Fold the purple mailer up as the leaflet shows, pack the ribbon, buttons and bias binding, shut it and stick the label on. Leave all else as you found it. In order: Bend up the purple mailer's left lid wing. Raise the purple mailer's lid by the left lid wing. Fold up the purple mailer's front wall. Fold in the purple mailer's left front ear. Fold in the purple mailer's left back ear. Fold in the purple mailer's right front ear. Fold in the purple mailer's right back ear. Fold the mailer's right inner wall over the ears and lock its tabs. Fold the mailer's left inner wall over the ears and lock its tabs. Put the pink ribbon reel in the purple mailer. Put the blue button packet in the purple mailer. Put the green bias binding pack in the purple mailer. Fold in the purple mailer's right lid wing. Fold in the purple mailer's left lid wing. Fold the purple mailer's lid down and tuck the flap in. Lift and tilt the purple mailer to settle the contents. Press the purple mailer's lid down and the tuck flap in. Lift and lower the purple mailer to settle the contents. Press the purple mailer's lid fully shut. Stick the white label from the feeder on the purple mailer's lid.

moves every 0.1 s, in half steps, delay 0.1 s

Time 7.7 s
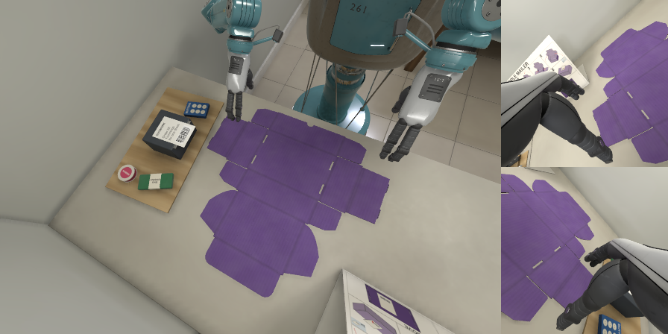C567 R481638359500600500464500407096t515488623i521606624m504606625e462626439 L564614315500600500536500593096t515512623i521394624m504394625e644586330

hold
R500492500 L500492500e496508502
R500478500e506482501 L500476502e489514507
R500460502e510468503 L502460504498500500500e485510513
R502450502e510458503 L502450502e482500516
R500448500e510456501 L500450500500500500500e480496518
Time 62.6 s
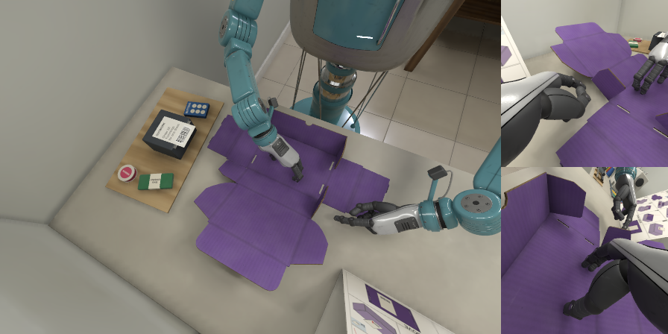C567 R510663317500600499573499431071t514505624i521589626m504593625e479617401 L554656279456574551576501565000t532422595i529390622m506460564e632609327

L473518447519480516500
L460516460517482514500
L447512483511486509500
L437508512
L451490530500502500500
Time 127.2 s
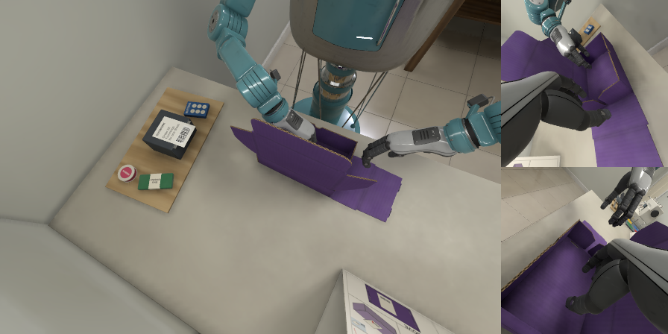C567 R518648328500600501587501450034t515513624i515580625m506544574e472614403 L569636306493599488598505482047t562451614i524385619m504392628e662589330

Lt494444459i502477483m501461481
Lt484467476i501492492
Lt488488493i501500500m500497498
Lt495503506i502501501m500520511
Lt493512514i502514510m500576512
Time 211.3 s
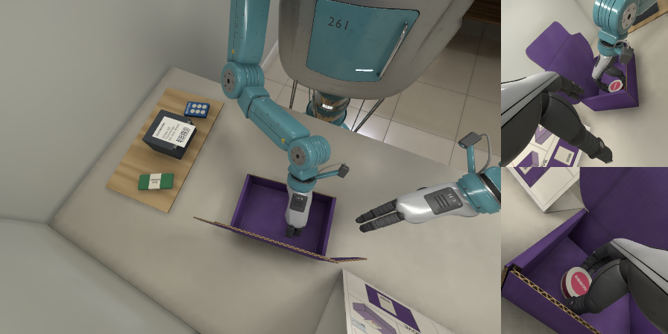C567 R515662277500600498470498405050t516510624i521576625m504575625e482622363 L559629273483598495594518529096t515512623i521394624m504394626e657584307

R500478500t500499500i500502500m500502500
R500462500t500498500i500502500m500503500
R500444500t500498500i500503500m500503500
R500436500t500493500i500509500m500511500
R500436500t500489500i500514500m500516500
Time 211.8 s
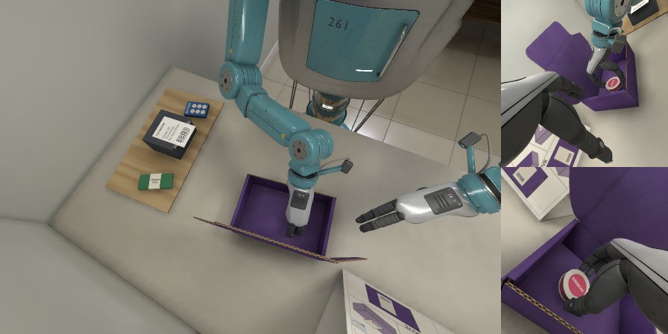C567 R515652277500600498470498405056t516508625i521580625m504578626e481619360 L559629273483598495594518529096t515512623i521394624m504394626e657584307

R500434500t500485500i500518500m500519500
R500440502500498502500t500486499i500516500m500516500
R487462505500484502500t500493499
R475486512502470500500
R467498513502464500500e442494523
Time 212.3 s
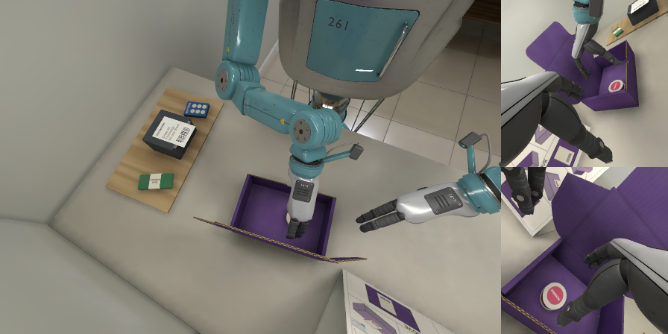C567 R514639278499600498477498403096t516491624i521602625m504601626e476616358 L559629273483598495594518529096t515512623i521394624m504394626e657584307

R466500515500464500500
R467498513500462500500
R469498513500462498500
R467498513500464498500
R466500515500464500500
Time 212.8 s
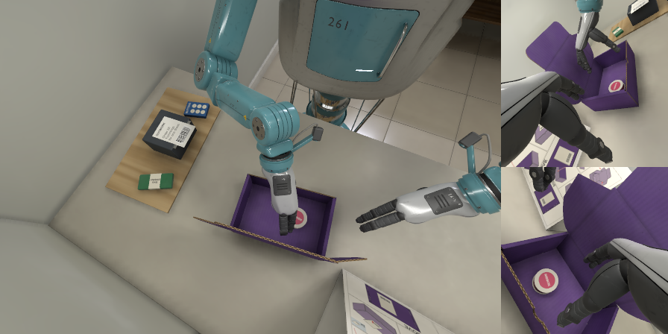C567 R505638282500600498512498401096t516491624i521602625m504602626e462614365 L559629273483598495594518529096t515512623i521394624m504394626e657584307

R468500515500462500500
R468498515502462500500
R467498513502464500500
R467500513500464500500
R468500515500464500500
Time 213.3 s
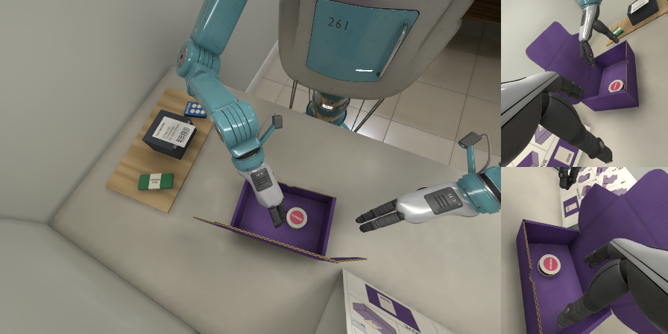C567 R496638286500600499545499411096t516491624i521602625m504602626e453609370 L559629273483598495594518529096t515512623i521394624m504394626e657584307

R466498515500464500500
R467498513500462500500
R469500513500462500500
R468500515502464500500
R468498515502464500500
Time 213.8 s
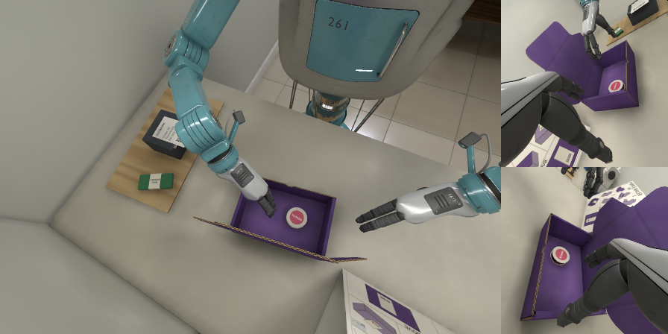C567 R488638290501600499573499431096t516491624i521602625m504602626e447605371 L559629273483598495594518529096t515512623i521394624m504394626e657584307

R467498513500462500500
R466500515500462500500
R466498519500462500500
R467498527500464500500
R467500551500472500500
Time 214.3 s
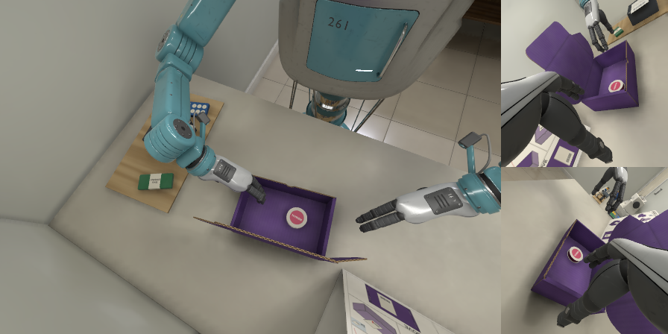C567 R479637295502600499592498460096t516491624i521602625m504602626e445601370 L559629273483598495594518529096t515512623i521394624m504394626e657584307

R467500575500480500500
R471500594502488500500
R476500600
R478500602
R476500602500500500500e462472605
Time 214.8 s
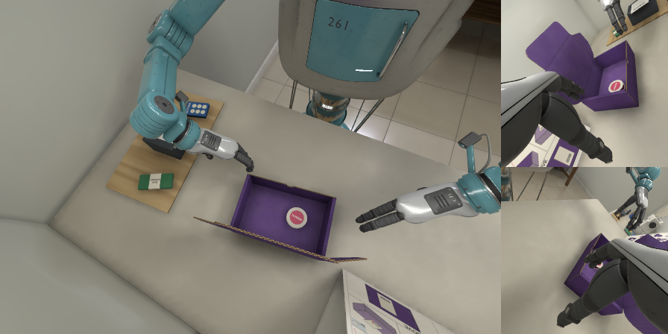C567 R471637317501600500596498473096t516491624i521602625m504602626e436600392 L559629273483598495594518529096t515512623i521394624m504394626e657584307

R470502602e464458605
R465502597
R451504590
R438506585500498500500
R432508582500496500500
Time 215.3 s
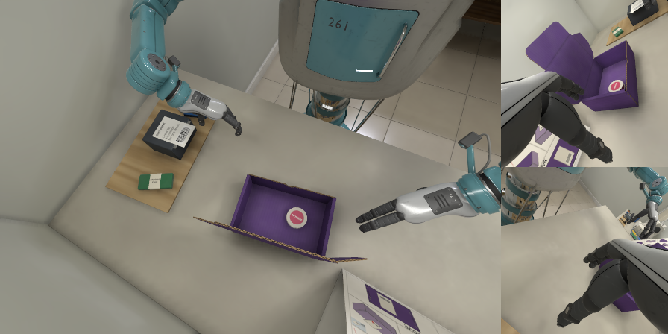C567 R461637343501600499596499473096t516491624i521602625m504602626e428585419 L559629273483598495594518529096t515512623i521394624m504394626e657584307

R432508582502496500500
R432508580502496500500
R432508580
R432506580500496500500
R437504576
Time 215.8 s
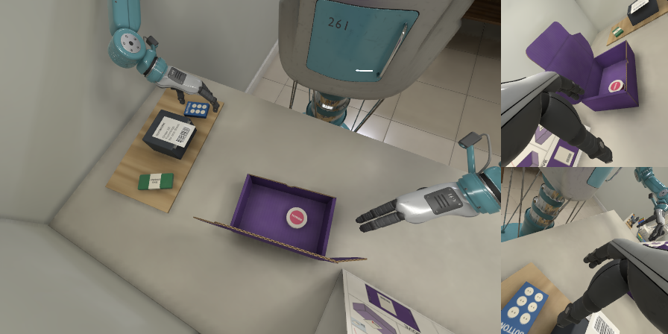C567 R443640365501600500597499476096t516491624i521602625m504602626e427554427 L559629273483598495594518529096t515512623i521394624m504394626e657584307

R459502548
hold
hold
hold
hold
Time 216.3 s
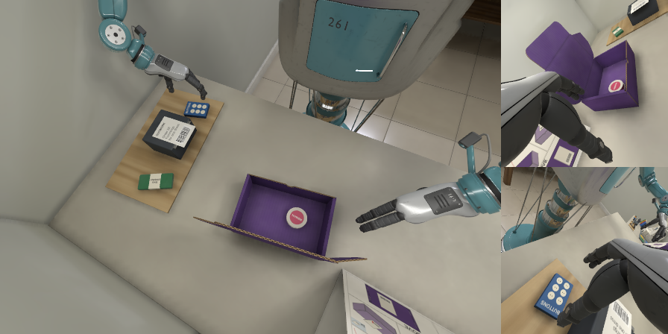C567 R436640373502600499597498477096t516491624i521602625m504602626e428549428 L559629273483598495594518529096t515512623i521394624m504394626e657584307

hold
hold
R502502502
hold
R500500500
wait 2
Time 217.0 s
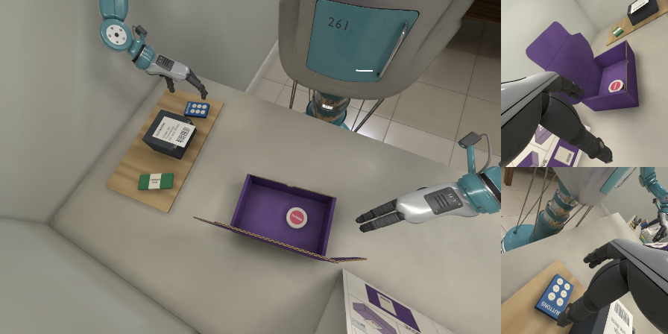C567 R437640373502600499597498477096t516491624i521602625m504602626e428549428 L559629273483598495594518529096t515512623i521394624m504394626e657584307

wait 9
R500530500500496500500
R500560498500494500500
R500572498500492500500
R498568498500492500500
R500552498
